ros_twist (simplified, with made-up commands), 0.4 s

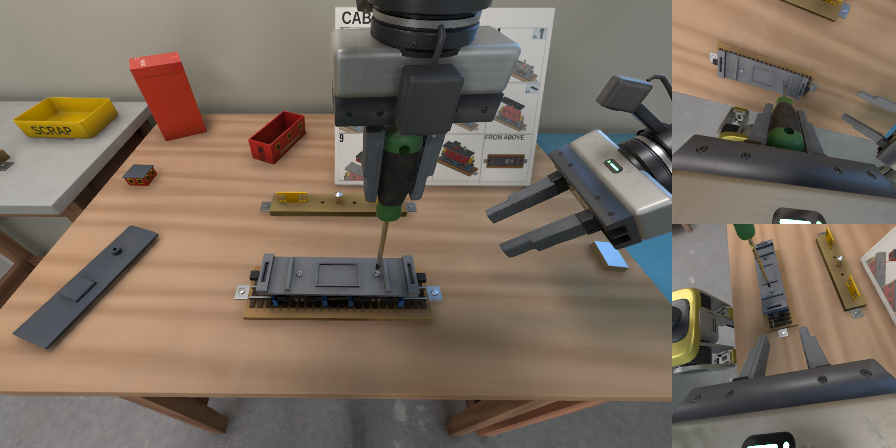R 340 -201 132, 3 71 -71, 100 -5 -1, 43. L 326 -54 212, -1 -1 -100, 5 -100 1, 32. Base. Head 0 48. Camera 119 0 386, 67 0 -74, 0 -100 0

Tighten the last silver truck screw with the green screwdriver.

right_twist: {linear: {x: 0.000, y: 0.000, z: 0.000}, angular: {x: 0.00, y: 0.00, z: 0.00}}
right_gripper: {position: 0.043}
left_twist: {linear: {x: 0.000, y: -0.001, z: 0.004}, angular: {x: -0.01, y: 0.00, z: 0.86}}
left_gripper: {position: 0.022}
cmd_vel: {linear: {x: 0.000, y: 0.000}, angular: {z: 0.000}}
head: {pan: 0.00, tilt: 0.00}
